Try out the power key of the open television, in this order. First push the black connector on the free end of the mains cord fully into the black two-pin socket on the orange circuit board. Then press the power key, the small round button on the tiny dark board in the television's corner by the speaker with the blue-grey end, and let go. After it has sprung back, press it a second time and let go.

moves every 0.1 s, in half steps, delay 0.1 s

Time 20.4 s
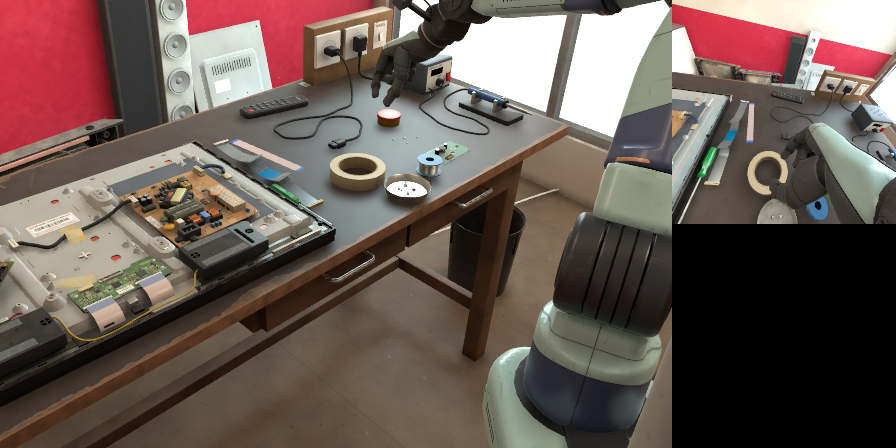C533 R523625556464590475456507589023t515520624i515574625m506543575r490540566l479539560e615555473

R461578655489466534500t500498500
R463582646490468532500
R466588628491472527500
R469594611492478523500
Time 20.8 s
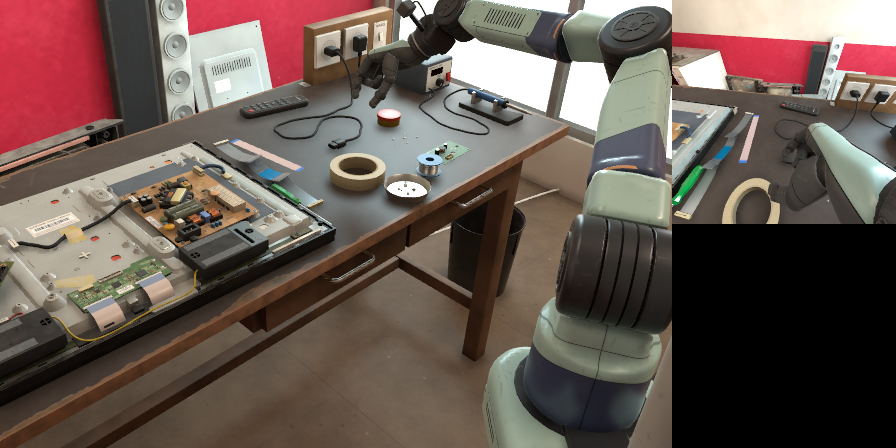C533 R517636578456582463440503580026t515519624i515575625m506543575r490540566l479539560e607586494

R473602587495484518500
R476604567495488512500
R484590544498494507500
R489568526
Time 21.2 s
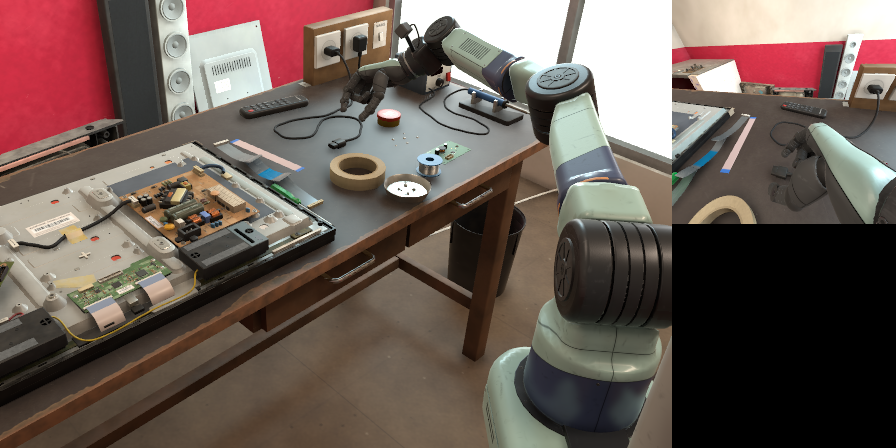C533 R513650589453577457433501574026t515519624i515575625m506543575r490540566l479539560e585608502

R496542514
R498524509
hold
hold
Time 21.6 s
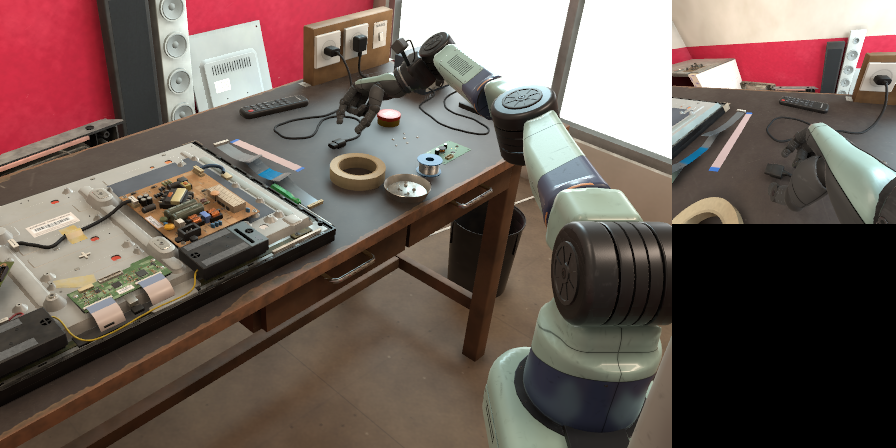C533 R512656591452577457433500574026t515519624i515575625m506543575r490540566l479539560e579614502

hold
R500500500
hold
hold
hold
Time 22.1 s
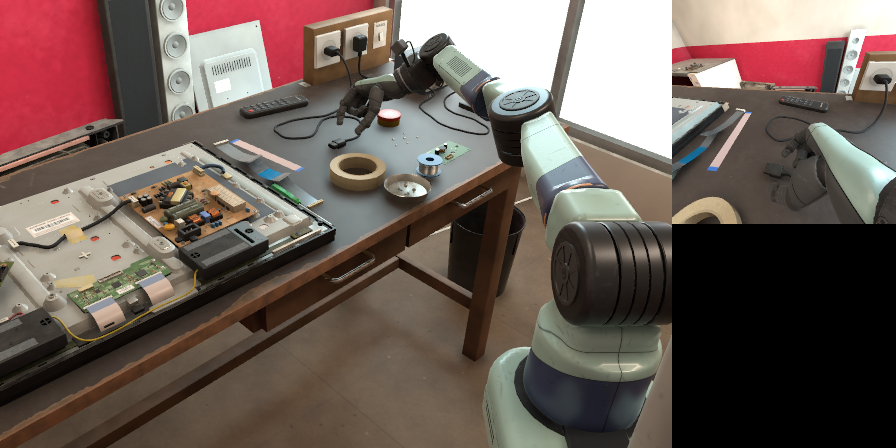C533 R512656591452577457433500574026t515519624i515575625m506543575r490540566l479539560e579614502

R494504500t500501500
R489510499500498500500t501512498i501490498m500500498r500500499l500500499
R480520497t500503500i500497500m500500499l499500500
R476528496500496500500t501516497i501485497m500500498r500500498l500500499
R478536496t499498501i499502501m500500501r500500501l500500501
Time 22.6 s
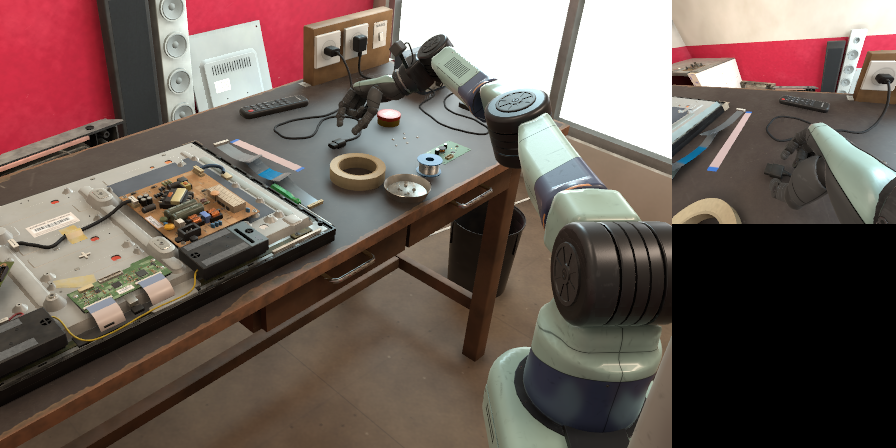C533 R511658591453577457433500574017t515525624i516570625m506543573r490540566l478539559e575616501

R482540495t499496501i499503501r500500501l501500500
R491536496
R498530499
hold
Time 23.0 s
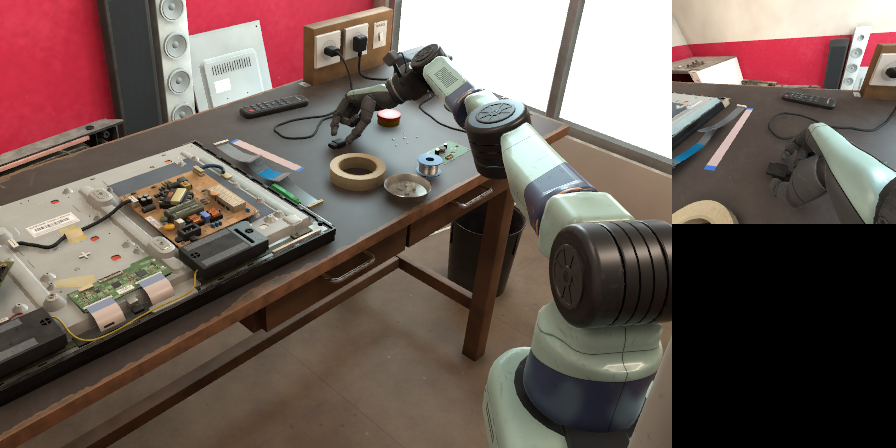C533 R508662590453577456432500573019t515523624i515571625m506543574r490540566l479539560e570619501

R500510500i500501500
hold
Rt501506500i500495500
hold
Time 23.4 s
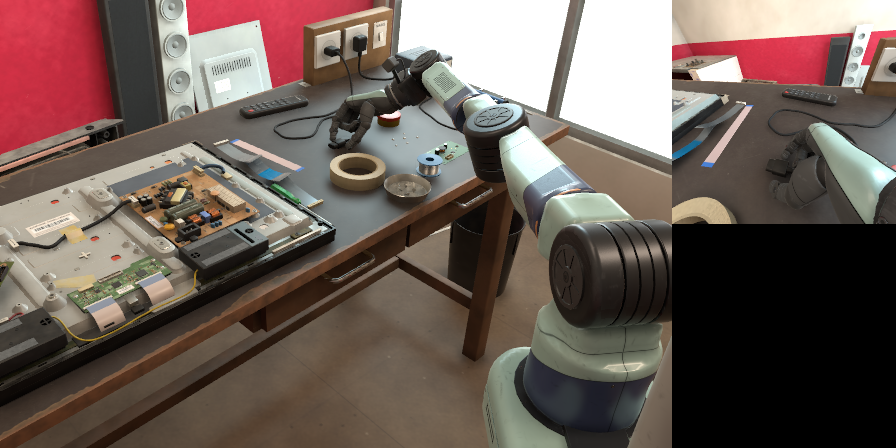C533 R508665590453577456432500573021t514522624i515572625m506543574r490540566l479539560e570621500

Ri500494500
Rt500505500i500494500
Rt500504500i500494500
Rt500504500i500496500
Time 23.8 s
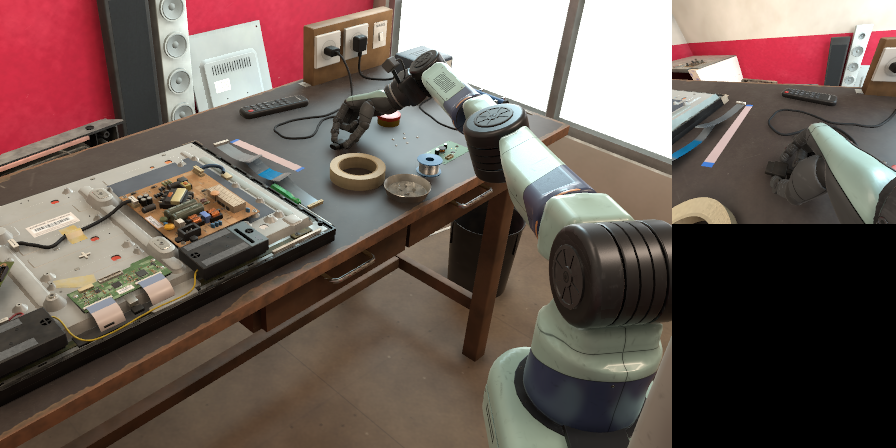C533 R508665590453577456432500573011t515529625i515565626m506543574r490540566l479539560e570621500

Rt501515495i502484494m500500499r500500499l500500499
Rt503530487i506469486m500500497r500500497l500500498
Rt505542478i509459476l501500497
Ri508461477m500500497r500500497
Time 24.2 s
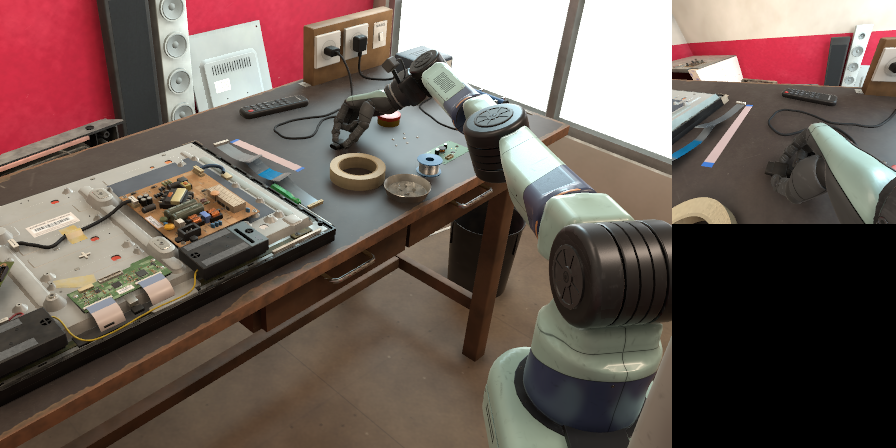C533 R508665590453577456432500573008t515530624i515563625m506544572r490540564l479539558e570621500

Ri508460477m500500497r500500497l501501497
Rm500500497r500500497
Ri508459477m500500497r500500497l500500498
Rm500500497r500500497l500500498
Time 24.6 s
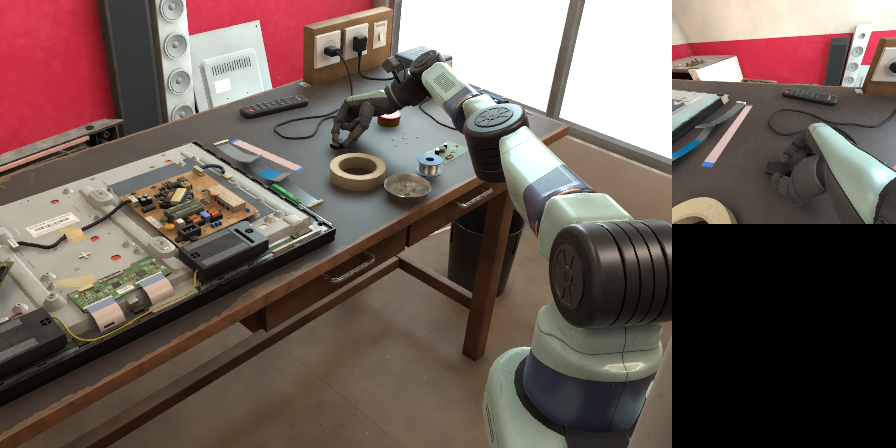C533 R508665590453577456432500573007t515532624i516563625m507544569r490540561l479540555e570621500

hold
Rt506540479m500500497r500501498l500501498
hold
Rm500500497r500501498l500501498
hold
R495498497
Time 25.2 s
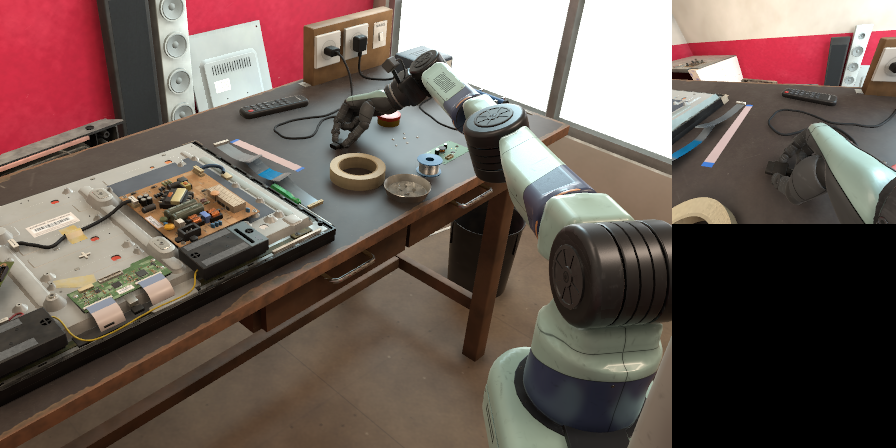C533 R508665590453577456432500573007t515532624i515563625m507544564r491541557l479541551e570621500

R487492491500496500500m500501499r499501499l500501499
R475480484500492500500
R465460479500488500500
R455430482506488498500r500502500e498458501
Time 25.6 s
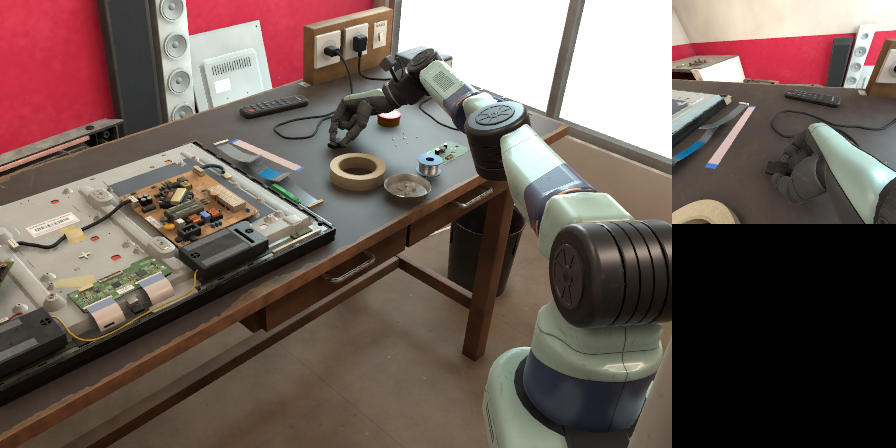C533 R505663588454577455430500571007t515532624i515563625m507545563r490541556l478542551e570619501

R452396491516488498500
R444368495526488497500
R434354494536486494500
R418356482543482492500
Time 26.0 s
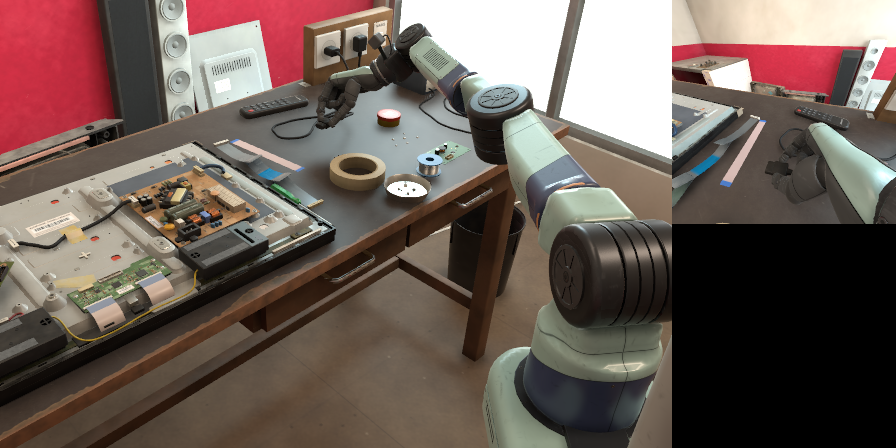C533 R498646587458582460425494566007t515532624i515563625m507545563r490543556l478542551e570609501

R406362469550480492500
R397372455555476490500
R391382440560472491500
R387394424562470491500
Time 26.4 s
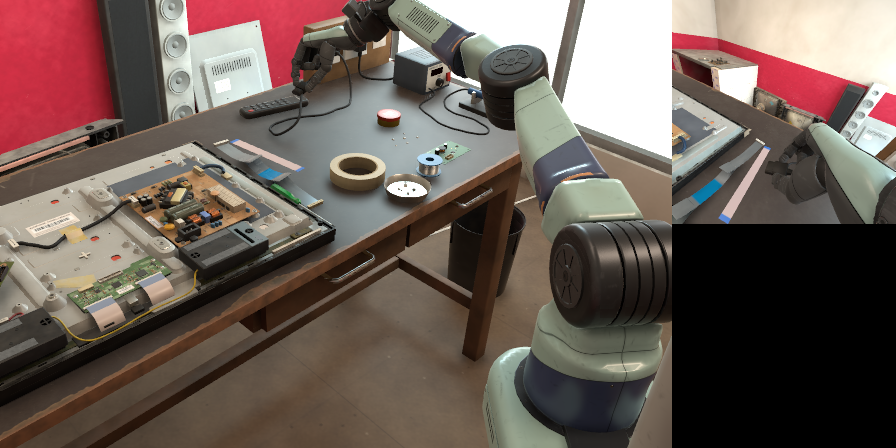C533 R484627583466592479418482554007t515532624i515563625m507545563r490543556l478542551e572592498

R385406410564466490500e513408473
R385420396564464490500
R390432384566462489500
R394444370566460491500
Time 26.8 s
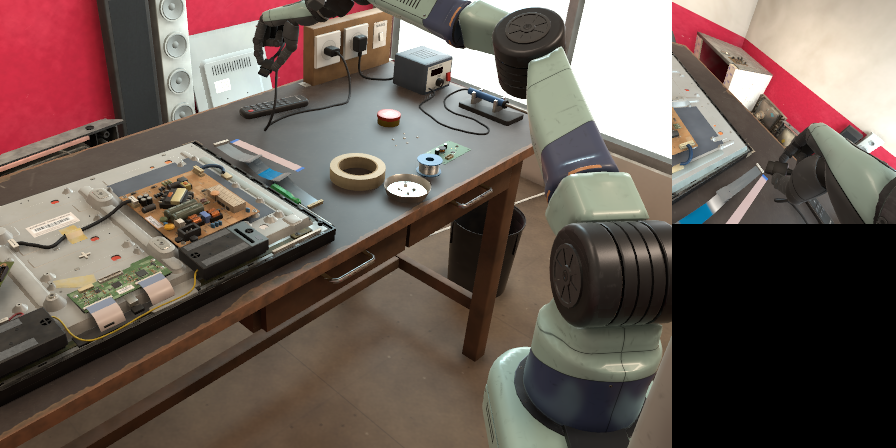C533 R469615572473596502410474534007t516532624i515563625m507545563r490543556l478542551e574582495

R400458362566460491500
R410474353564458492500
R418488347562458492500e510434464
R429504341560456493500
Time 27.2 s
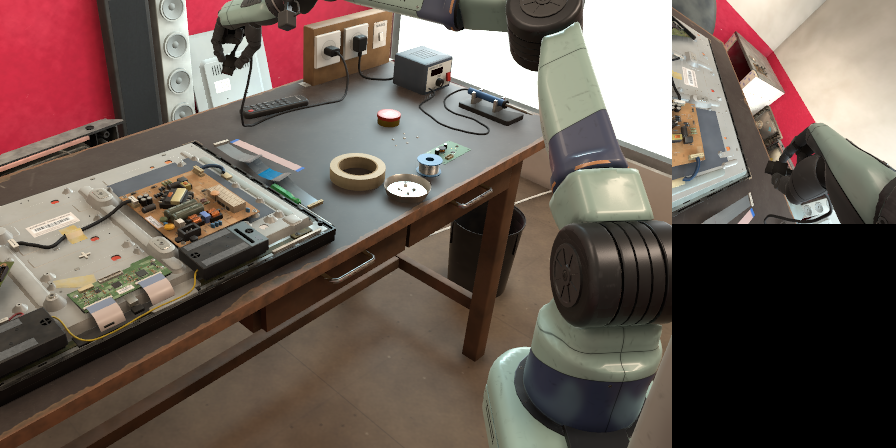C533 R452608550474591532404472501007t516532624i515563625m507545563r490543556l478542551e575567488

R441516338559456494500
R453526335557454496500
R465536333555454497500
R478548336551456498500
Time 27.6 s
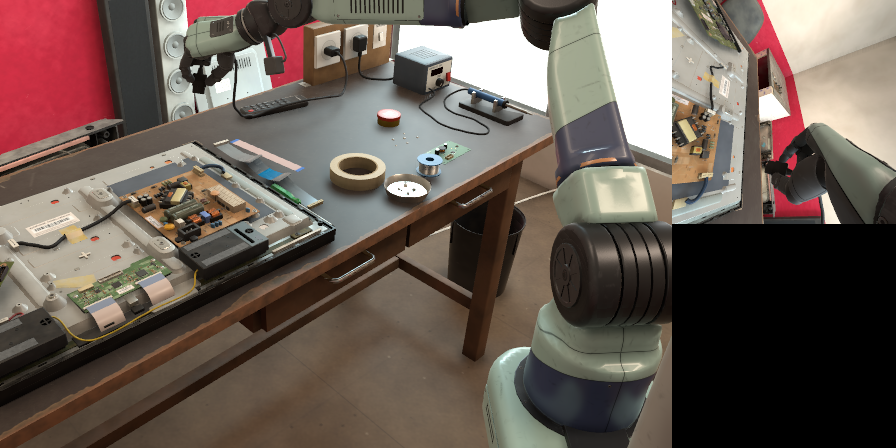C533 R444611527467579551406479472007t516532624i515563625m507545563r490543556l478542551e576558483

R489558337547456497500
R499564344543458498500
R508568354539460497500
R514568369533464499500
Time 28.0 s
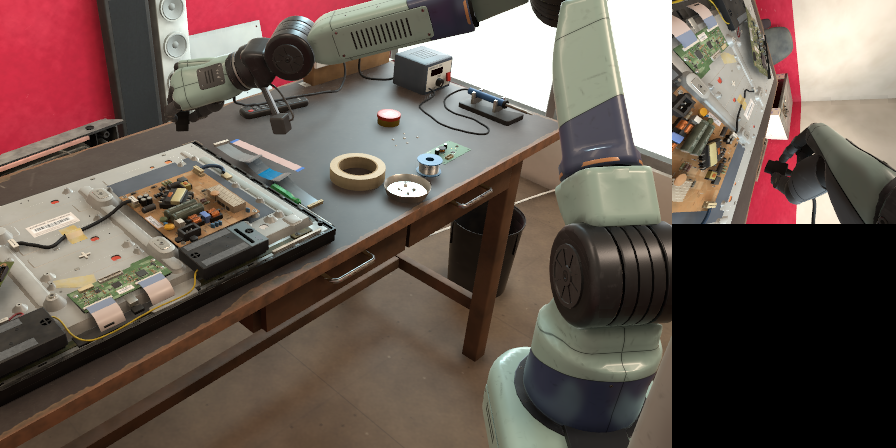C533 R442619503455566560415490448007t517532624i515563625m507545563r490543556l478542551e574547473

R520566388527470501500
R523564406521474500500
R523566421517478501500
R520562440513484501500
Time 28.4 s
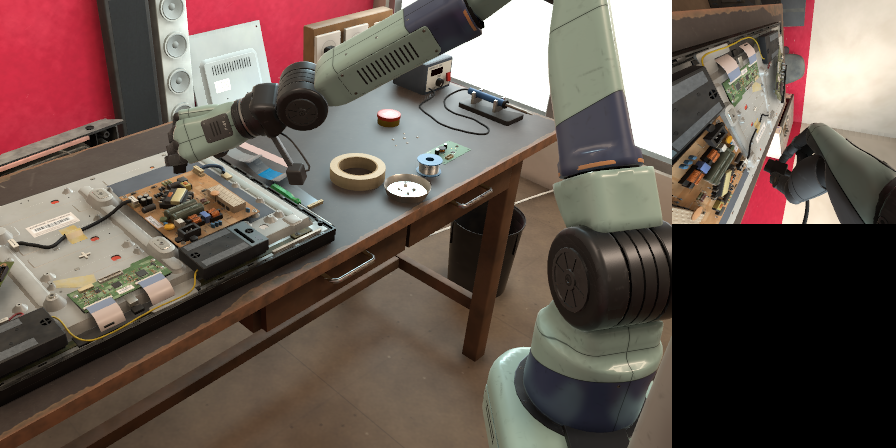C533 R445629488446558561424497436007t519532624i515563625m507545563r490543556l478542551e568540463

R515554458508490500500t501540479i509459476
R510538476506494498500
R505524488
R503514495502498499500t499540479
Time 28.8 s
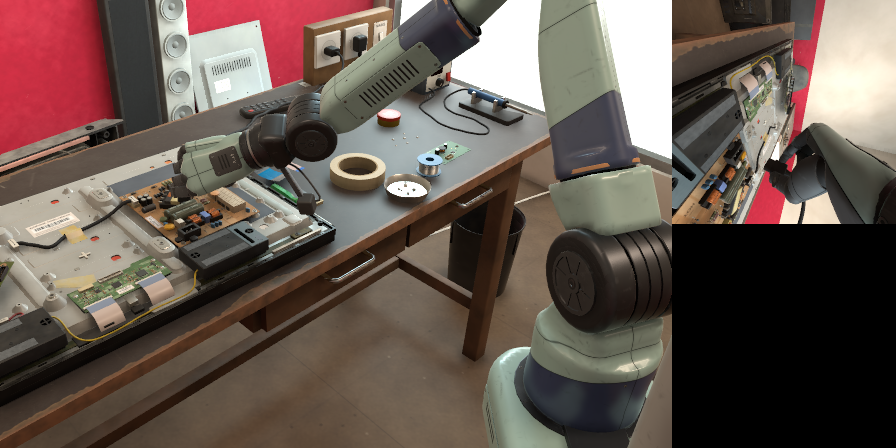C533 R447636483443556561427500432007t520532624i515563625m507545563r490543556l478542551e563539460

hold
hold
hold
hold
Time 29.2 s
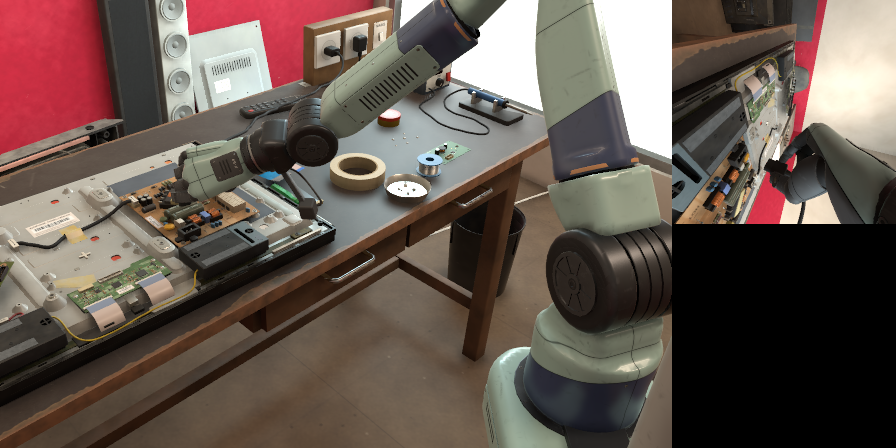C533 R447636482443556561427500432007t519532624i515563625m507545563r490543556l478542551e563539461

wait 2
Rt499539480
R500502500
R500508500
R500514500498500499500
R499522498497500497500
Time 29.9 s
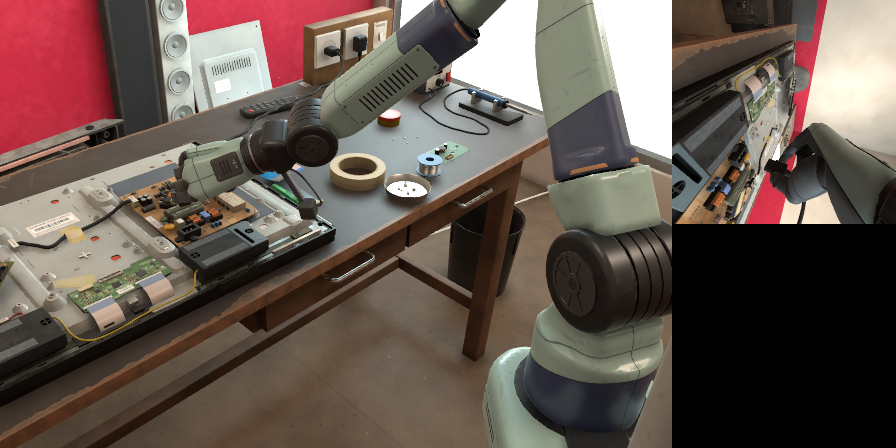C533 R447637482443556561427500432007t518532624i515563625m507545563r490543556l478542551e563539461

R500528500495500497500t499539479i509458475
R500532500495500497500
R500534500495500497500
R500528500497500497500
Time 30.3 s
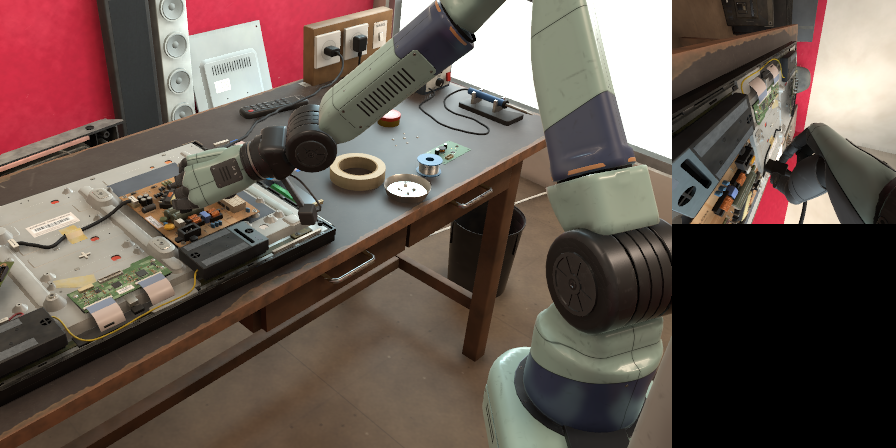C533 R447641482444558559427499432007t517532624i515563625m507545563r490543556l478542551e561542463

R500522500497500497500
R500516500
hold
hold
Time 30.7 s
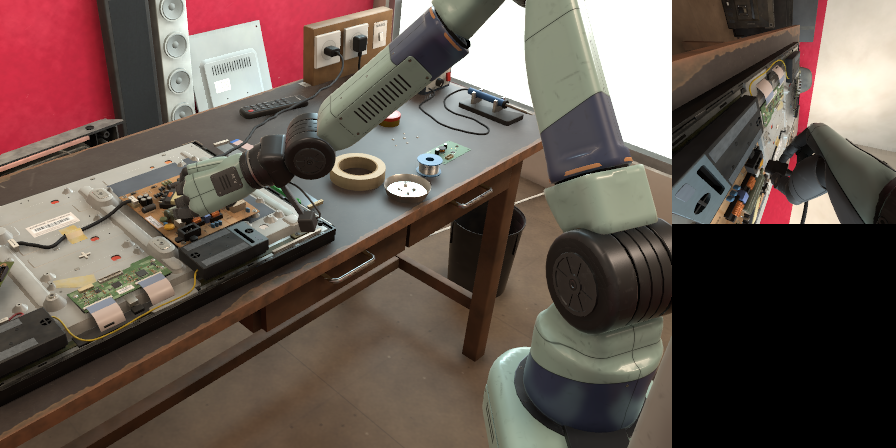C533 R447645482445560558427499432007t516532624i515563625m507545563r490543556l478542551e560543465

Rt500539480
hold
hold
hold
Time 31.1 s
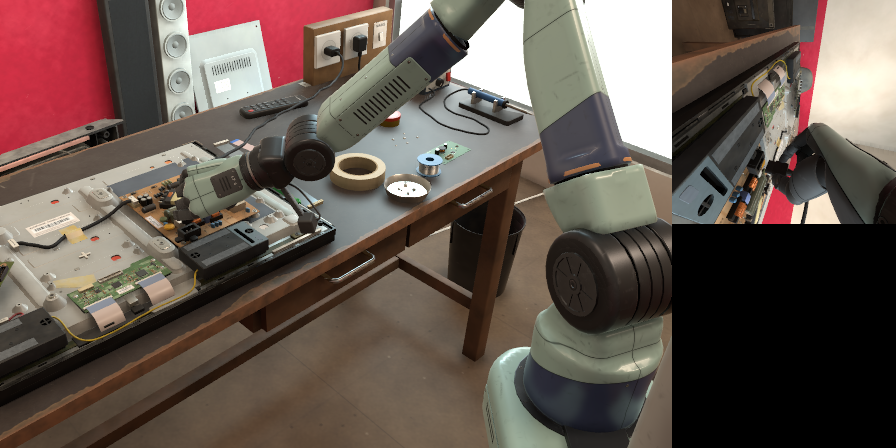C533 R447645482445560558427499432007t513532624i515563625m507545563r490543556l478542551e560543465

hold
hold
Rt506539480
R499502498
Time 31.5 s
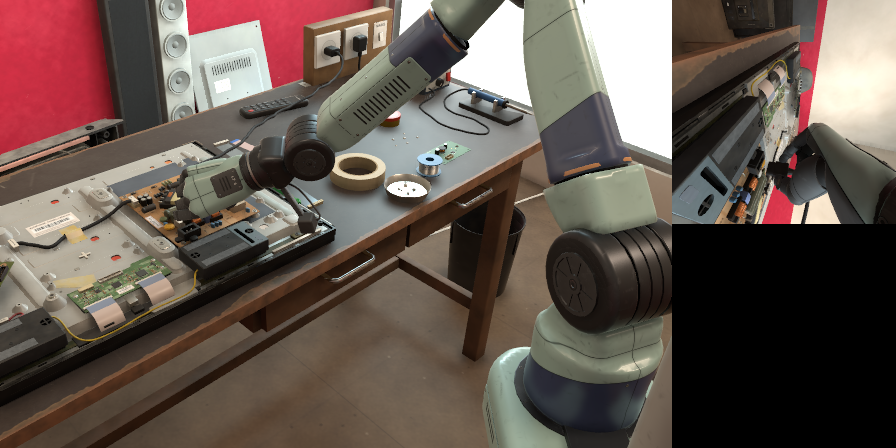C533 R447645482445560558427499432007t511532623i515563625m507545563r490543556l478542551e560543465

R501506496
R502512493
R502516493
R501516496
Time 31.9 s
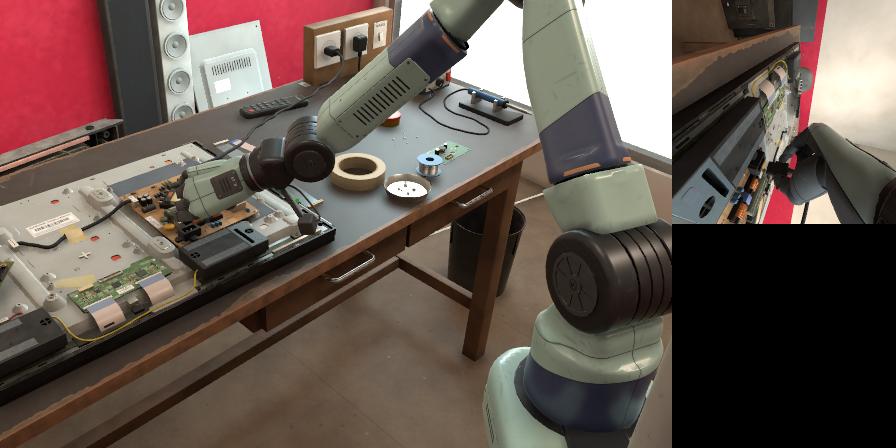C533 R447646482445560558427499432007t512532623i515563625m507545563r490543556l478542551e559543465

R499512498
R498510501t507539480
hold
R497504503
